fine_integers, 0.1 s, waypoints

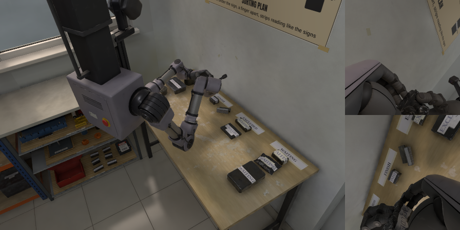R 553 -165 257, 62 78 -8, 13 -20 -97, 53, tips 15 16 124, 24 84 126, 5 84 125, -11 40 61, -27 38 55. L 565 -157 258, -59 -80 -8, -77 59 -25, 23, tips 15 -25 125, 22 -64 125, 5 -63 125, -11 -40 64, -27 -37 59. Base. Camera -483 -772 1075, 57 50 -66, 60 -80 -9
55252,-16460,25734,-16539,3768,-6857,5279,1502,1627,12424,2386,8409,12563,500,8402,12457,-1142,4013,6072,-2720,3799,5532,56474,-15689,25787,5798,-16337,8970,2316,1456,-2547,12487,2197,-6397,12522,500,-6330,12549,-1136,-4035,6447,-2703,-3747,5871,0,0,0

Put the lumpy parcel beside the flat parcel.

55271,-16470,25723,-16533,3769,-6858,3892,1483,1753,12430,2342,8179,12523,500,8200,12512,-1146,4127,6056,-2725,3861,5494,56449,-15689,25868,5792,-16333,8973,938,1493,-2819,12410,2200,-6244,12484,500,-6283,12472,-1142,-4040,6393,-2724,-3731,5780,-11,-24,0
